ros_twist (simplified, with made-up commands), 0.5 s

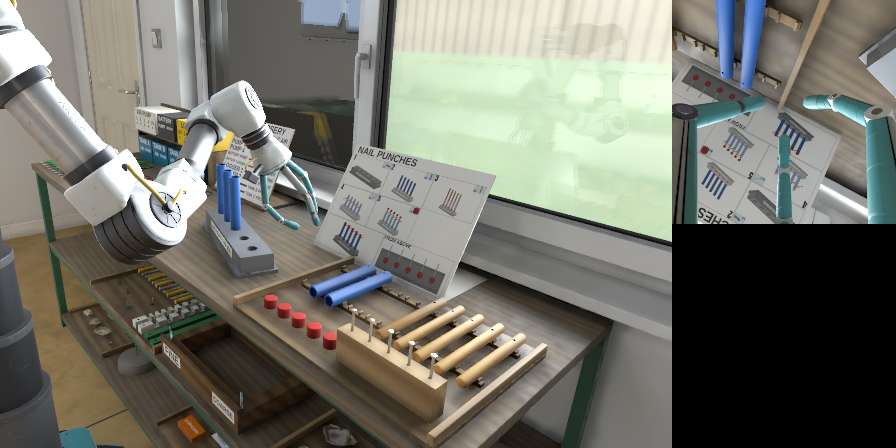R 612 -148 146, 49 -16 -85, 8 99 -14, 50, tips 0 -32 200, 27 16 200, -27 16 199. Base. Camera 27 -999 509, 58 74 -34, 80 -60 4

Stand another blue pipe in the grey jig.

twist: {linear: {x: 0.068, y: -0.176, z: -0.084}, angular: {x: 0.15, y: 0.64, z: 0.18}}
gripper: {position: 0.050}
thumb: {thumb_x: 0.000, thumb_y: 0.000, thumb_z: 0.000}
index: {index_x: 0.000, index_y: 0.000, index_z: 0.000}
middle: {middle_x: 0.000, middle_y: 0.000, middle_z: 0.000}
cmd_vel: {linear: {x: 0.000, y: 0.000}, angular: {z: 0.000}}
